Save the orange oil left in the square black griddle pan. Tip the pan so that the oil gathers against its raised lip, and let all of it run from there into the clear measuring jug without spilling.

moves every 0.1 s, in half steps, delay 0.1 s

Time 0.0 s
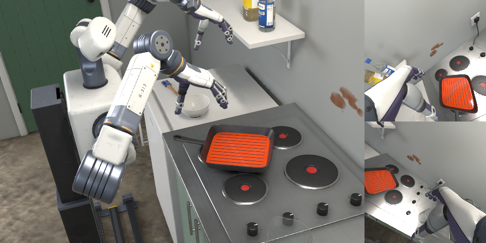C532 R499646502500600500596500528096t515488623i521606624m504606625r487607622l472604602e443646436 L513643594500600500404500472096t515512623i521394624m504394625r487393622l472396602e453620658

hold
Lt507496501i500497499m500499500
Lt537473501i501491496m500491499r500496499
Lt557443487i503475486m500478495r498487495l497496497
Lt549419467i505470479m500461483r496472485l494491493
Lt510414453i505473478m500465479r496470480l490484486
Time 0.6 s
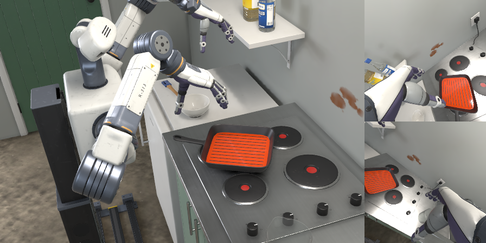C532 R499646502500600500596500528096t515488623i521606624m504606625r487607622l472604602e443646436 L513643594500600500404500472088t553487623i522385620m504383624r487388620l471395602e453620658

Lt486440464l491484485
Lt480469481i501495495m501492492l494492492
Lt490490494i500499499m501498498l498497497
Lt496498500i498517509m500511509r500504503l499500500
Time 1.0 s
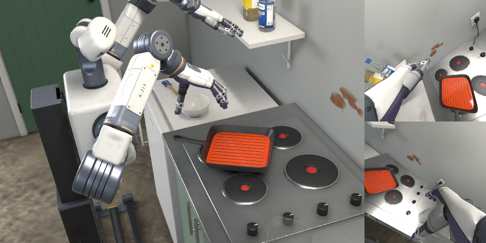C532 R499646502500600500596500528096t515488623i521606624m504606625r487607622l472604602e443646436 L513643594500600500404500472030t561400576i526361603m504348603r483358600l461381590e453620658

Lt501502502i497541510m500537517r501523513l501509506
Lt501503503i497551501m500556510r503543512l504529510
Lt505504502i499537492m500551497r503550503l506543503
Lt505503501m500529492r502537495l505536495
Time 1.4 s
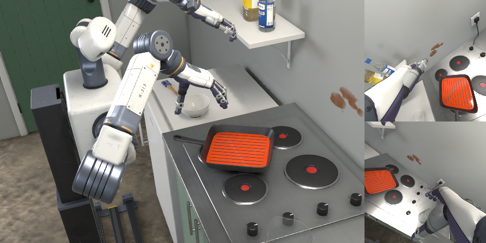C532 R499646502500600500596500528096t515488623i521606624m504606625r487607622l472604602e443646436 L513643594500600500404500472000t561401578i523410611m505396618r485393614l464402600e453620658

Lt503502500
Lt501502501i500502499m500504499r500507497
Lr500503497l501503498
B500496497
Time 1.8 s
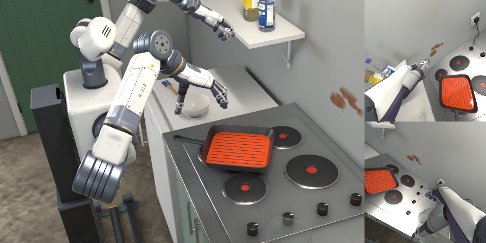C532 R499646502500600500596500528096t515488623i521606624m504606625r487607622l472604602e443646436 L513643594500600500404500472000t564403579i523419605m505415612r487420608l468429593e453620658

B500486489
B500471478
B500457468
B502446460
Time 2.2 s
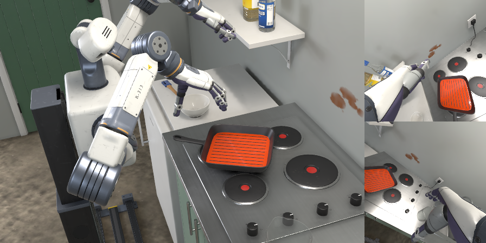C532 R498645497500600499597500525096t515488623i521606624m504606625r487607622l472604602e441646430 L515643588500600499403500475000t565405580i523420605m505416612r487422606l468431591e457620652

B504440455
B505437453
B507439454
B508446459
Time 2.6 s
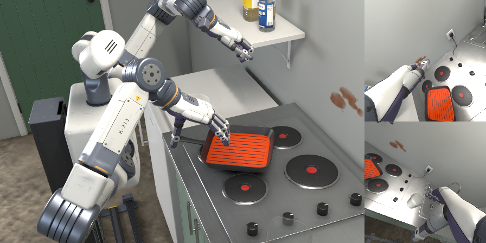C532 R497646460500600500599500513096t515488623i521606624m504606625r487607622l472604602e431647403 L525643548500600500401500487000t565405580i523420605m505416612r487422606l468431591e475620621

B508455465
B507468474
B505482485
hold
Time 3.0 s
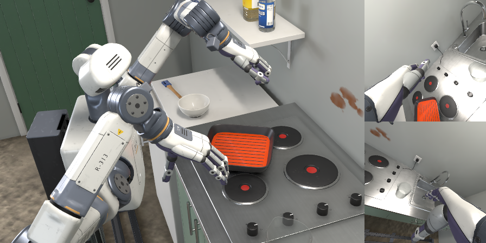C532 R494646431500600501600500503096t515488623i521606624m504606625r487607622l472604602e423647383 L531643516500600501400500497000t565405580i523420605m505416612r487422606l468431591e490620595

hold
hold
hold
hold
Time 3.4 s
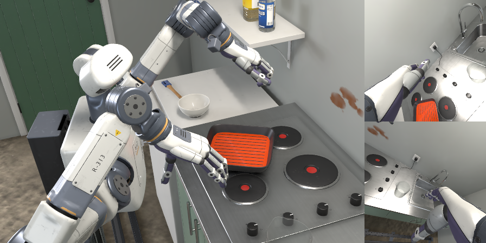C532 R493646432500600500600500502096t515488623i521606624m504606625r487607622l472604602e422646382 L531643516500600500400500498000t565405580i523420605m505416612r487422606l468431591e491620593

hold
hold
hold
hold
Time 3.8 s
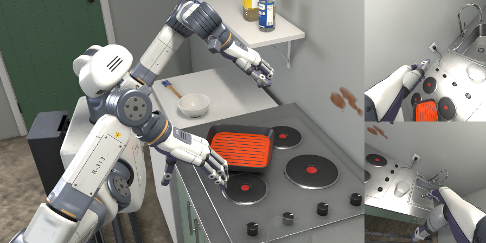C532 R494646430500600500600500502096t515488623i521606624m504606625r487607622l472604602e422646382 L531643514500600500400500498000t565405580i523420605m505416612r487422606l468431591e491620593

hold
hold
R500494498e500494500 L500494498e500492500
R500480500e500480500 L500480500e500480500
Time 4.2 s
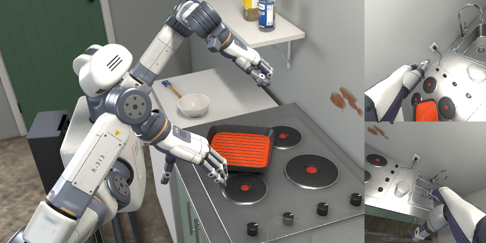C532 R493646431500600500600500502096t515488623i521606624m504606625r487607622l472604602e422646382 L531643515500600500400500498000t565405580i523420605m505416612r487422606l468431591e491620593

R500464502e500464500 L500464502e500464500
R500450502e500452502 L500450502e498454498
R500444500e497446503 L500444500e499452496
R500448498e497448503 L500448498e498454498
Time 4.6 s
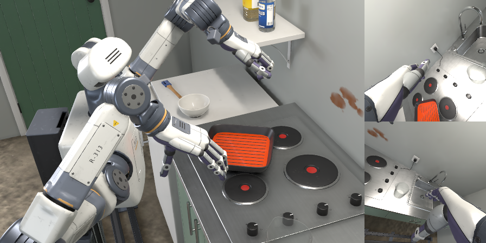C532 R493639431500600500600500502096t515488623i521606624m504606625r487607622l472604602e422640382 L531636515500600500400500498000t565405580i523420605m505416612r487422606l468431591e490613593

R500454498e500454500 L500454498e500456500
R500456500e500456500 L500456500e500456500
R500458502e500458498 L500460500e500458500
R500458502e500458500 L500458502e500456500
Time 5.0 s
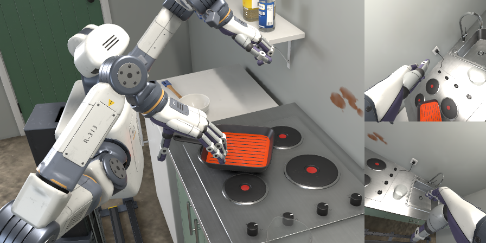C532 R493629430500600500600500502096t515488623i521606624m504606625r487607622l472604602e422630383 L531626515500600500400500498000t565405580i523420605m505416612r487422606l468431591e490604592

R500458500e500458498 L500458502e500456500
R500462500e500460498 L500460500e502458502
R500470500e503468495 L500470498e503460503
R500484500 L500484500e503476503
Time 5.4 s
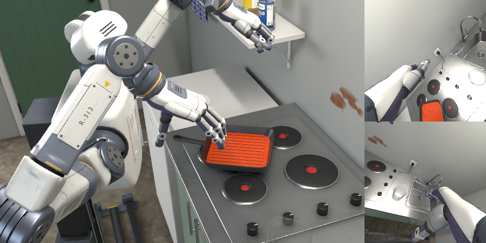C532 R493620431500600500600500502096t515488623i521606624m504606625r487607622l472604602e422621382 L531617515500600500400500498000t565405580i523420605m505416612r487422606l468431591e490595593

hold
hold
hold
hold
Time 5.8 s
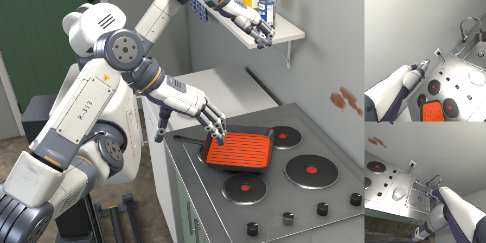C532 R494619431500600500600500502096t515488623i521606624m504606625r487607622l472604602e422619382 L531616515500600500400500498000t565405580i523420605m505416612r487422606l468431591e491592593

hold
Lt508505498i500505503m499506503r499505503l498505503
Lt505504497i501505503
Lt508506497i501505503m500509498r499508500l498505502
Lt527522498i500505503m500511496r500509498l499505501
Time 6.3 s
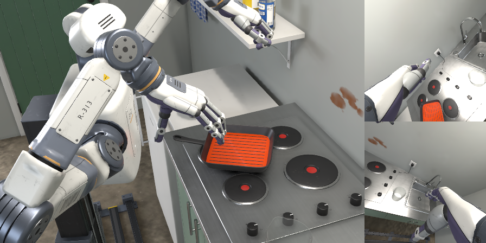C532 R493618431500600500600500502096t515488623i521606624m504606625r487607622l472604602e422619382 L531615515500600500400500498000t569408578i524423608m504420614r486425608l467435594e491592593

Lt527522498i499505502m500510496r501509498l500506501
Lt525524496i499506502m500508498r501508498l500506500
Lt518524494i499507501m501508498r501508498l501506499
Lt514523494i500507500m501508499r501507498l502506499
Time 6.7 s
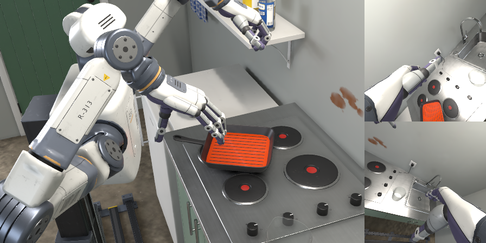C532 R493618431500600500600500502096t515488623i521606624m504606625r487607622l472604602e422619382 L531615515500600500400500498000t597430575i523430611m504432610r486436606l466442595e491592593

Lt512522493i499508499m500508498r501507498l503506499
Lt508519493i499508498m500508498r501507498l503506499
Lt507517494i499508498m500508497r501507498l502506498
Lt505517494i499508498m501508497r501507497l502506497
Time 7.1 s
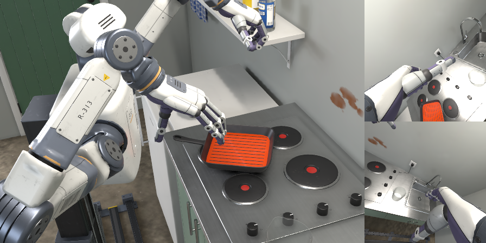C532 R493618431500600500600500502096t515488623i521606624m504606625r487607622l472604602e422619382 L531615515500600500400500498001t613458567i522439610m504443607r487445603l469449594e491592593

Lt504514494i499508498m500507496r501507497l502506497
L498504502500498500500t503516493i499508497m500507496r501507497l502505497
L494508507500492498500t502518491i499508496m500507496r501507497l502505497
L488518518500480498500t501519491i500508496m501507496r501507496l503505497
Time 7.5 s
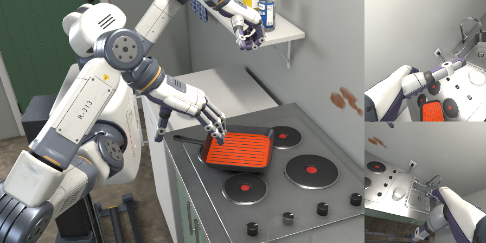C532 R493618431500600500600500502096t515488623i521606624m504606625r487607622l472604602e422619382 L531616515500600500400500497012t619479558i521451607m505453602r489455599l472457590e491592593

L479528530499468496500t501513494i500507496m500507496r501507496l502505497e480488516
L470542540499458496500i501507496m500507496r501506495l502505497e461476518
L465548547499450494500i500507496m500506495r501506495l502505497e458472515
L460552550502444492500i499507496m500505496r501506495l502505497e457470507
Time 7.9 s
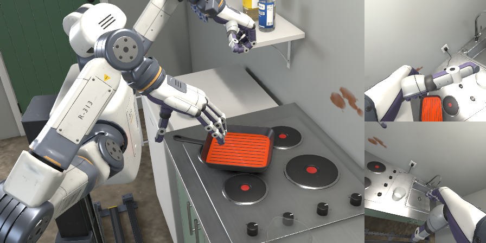C532 R494618431500600500600500502096t515488623i521606624m504606625r487607622l472604602e422619382 L527621520503600500402502478019t620495551i521459602m505461598r490463595l475463586e487590596

L462552551502442492500i499507495e453466498
L464554549503442495500i499505496e461470491
L465554547503442495500e476480486
L465554545503442495500e487486483
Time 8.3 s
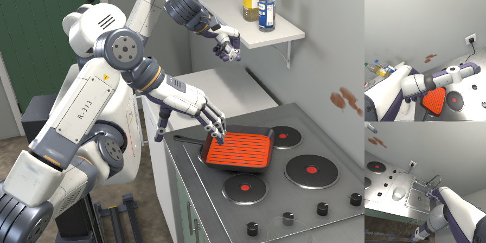C532 R493618431500600500600500502096t515488623i521606624m504606625r487607622l472604602e422619382 L519632531507600502419507442013t620495551i520468596m505466594r491469590l477468583e478584596

L467554544505444495500e492488480
L467554544505444495500e497490477
L467554544505442495500e499494477
L468554542505442495500e503496476
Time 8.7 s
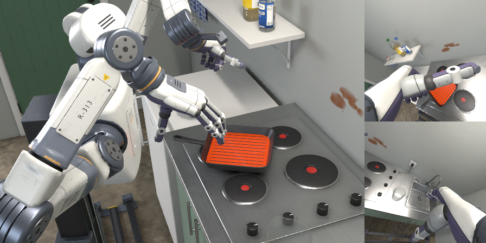C532 R493618431500600500600500502096t515488623i521606624m504606625r487607622l472604602e422619382 L512645542509599509453513413013t620495551i520469596m505466594r491469590l477468583e476581592

L470554542507442497500e506498475
L472554541507444497500e510500476
L473554539506442499500e513504478
L473556539506442499500
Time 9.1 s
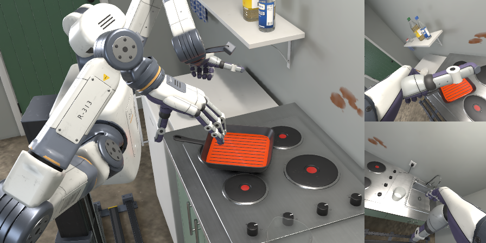C532 R493618431500600500600500502096t515488623i521606624m504606625r487607622l472604602e422619382 L505656550507598517491518402013t620495551i520469596m505466594r491469590l477468583e477581587

L475554537506444499500e530518494
L475554537508444500500
L475554537508442502500
L475554537508442502500
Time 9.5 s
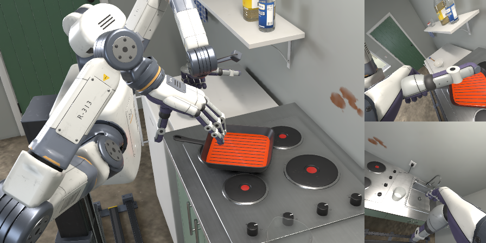C532 R493618431500600500600500502096t515488623i521606624m504606625r487607622l472604602e422619382 L500666557500597523526522406013t620495551i520469596m505466594r491469590l477468583e482583586

L478554536506444501500
L478554534506444501500
R500500500 L478556534505442503500
L480556532505442503500e535544545
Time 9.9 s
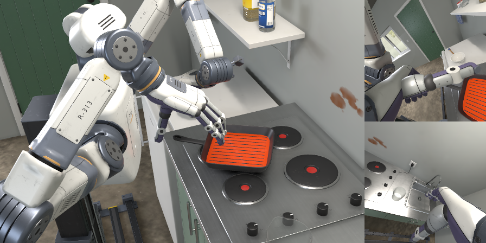C532 R493618431500600500600500502096t515488623i521606624m504606625r487607622l472604602e422619382 L494678565488596525564527428013t620495551i520469596m505466594r491469590l477468583e489590590

L482554533505444505500e537562570
L482554533505444505500e533578590
L482556533505444505500e521584597
L483554531505444505500e508586598
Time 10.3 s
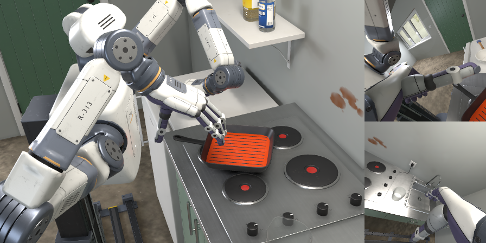C532 R494619430500600500600500502096t515488623i521606624m504606625r487607622l472604602e422619382 L490688571476595522584531456013t620495551i520469596m505466594r491469590l477468583e494600601

L483554529503442507500e495588602
L483554529503442507500e481590602
L483556529503444507500e467592599
L486556527501444506500e454590592
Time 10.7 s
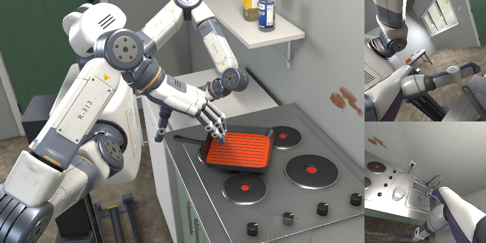C532 R493618431500600500600500502096t515488623i521606624m504606625r487607622l472604602e422619382 L486699577465593513593536494013t620495551i520469596m505466594r491469590l477468583e494618622

L486556526501444506500e443592588
L486554524501442506500e433588579
L484554523501444506500e422582573
L487554522499444506500e416576563
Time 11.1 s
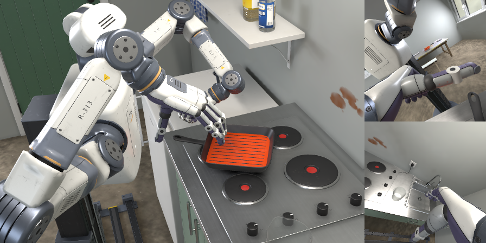C532 R494618431500600500600500502096t515488623i521606624m504606625r487607622l472604602e422619382 L483710582458591498586541531013t620495551i520469596m505466594r491469590l477468583e483636639

L487556522497444505500e414570552
L489556520497442505500e412562546
L490554518497442505500e412550533
Re500500500 L488554516497442505500e416542528
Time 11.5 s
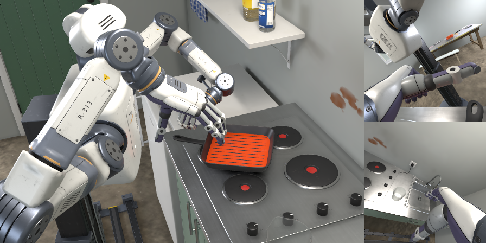C532 R493618431500600500600500502096t515488623i521606624m504606625r487607622l472604602e422619382 L481721585458588479565545561013t620495551i520469596m505466594r491469590l477468583e466650650

L491554514495444505500e422530519
L491554514495446505500
L493550511495454503500
L494542507498468502500
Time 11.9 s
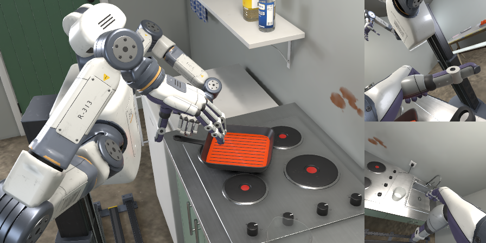C532 R493618431500600500600500502096t515488623i521606624m504606625r487607622l472604602e422619382 L479732588466586461535549580013t620495551i520469596m505466594r491469590l477468583e450657655

L497534503498484500500
L500524500
L500512498500500500500
hold
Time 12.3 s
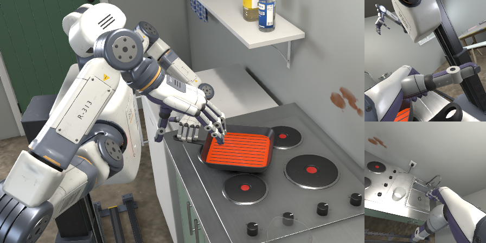C532 R493618431500600500600500502096t515488623i521606624m504606625r487607622l472604602e422619382 L478740588472585455522551583013t620495551i520469596m505466594r491469590l477468583e448658655

hold
hold
L498508502
L498516502502500502500
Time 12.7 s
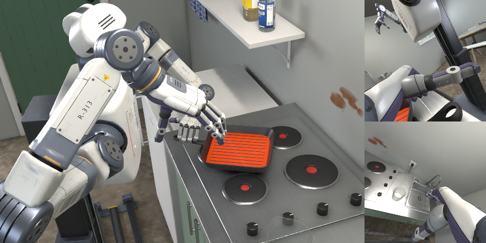C532 R493618431500600500600500502096t515488623i521606624m504606625r487607622l472604602e422619382 L478740588472585456522551583013t620495551i520469596m505466594r491469590l477468583e448658655

L495532505501500506500
L492544506503500507500
L492552506502500509500
L492552508502500509500e525528491
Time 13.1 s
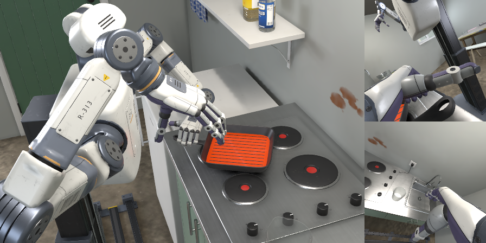C532 R493618431500600500600500502096t515488623i521606624m504606625r487607622l472604602e422619382 L477746589469584456520551584013t620495551i520469596m505466594r491469590l477468583e452660654

L498544520
L503534531502500502500
L512522538500500498500
L512516536498500491500
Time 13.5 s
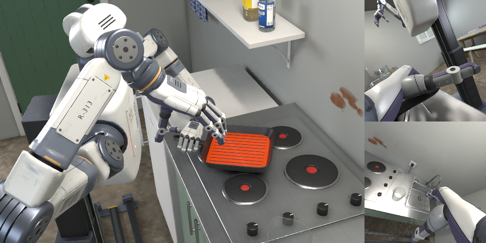C532 R494618431500600500600500502096t515488623i521606624m504606625r487607622l472604602e422619382 L476755593465583457518551584013t620495551i520469596m505466594r491469590l477468583e456665653

L511512523496500483500
L506510510496500481500
L504506501496500483500
L504506499497500485500
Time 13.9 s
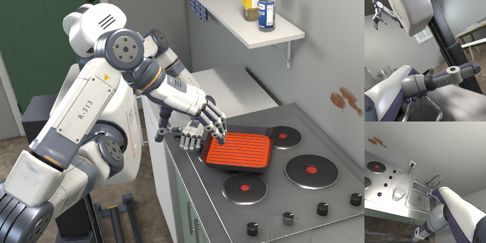C532 R494618431500600500600500502096t515488623i521606624m504606625r487607622l472604602e422619382 L479758598473585455523551583013t620495551i520469596m505466594r491469590l477468583e456665653

L502504498498500489500
L502502500499500494500
hold
hold
